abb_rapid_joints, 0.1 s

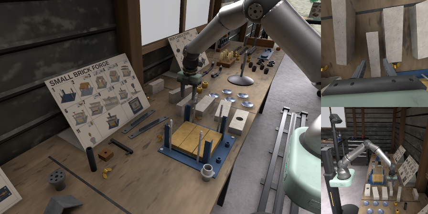R joints -4 46 -25 90 23 49 65, 602 -126 78, 0 0 -100, -100 6 0, 50. Torso joints 516. Base. Camera 242 708 556, 45 -72 -52, -85 -53 0
MoveAbsJ [-4.3,45.6,-24.9,90.0,23.0,49.5,64.6], vmax, fine, tool0;
g_MoveTo 50.3;
Set_torso [516.3];
Set_base [0.0,0.0,0.0];

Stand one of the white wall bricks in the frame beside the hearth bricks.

MoveAbsJ [-3.9,47.0,-24.2,90.4,23.8,47.5,64.1], vmax, fine, tool0;
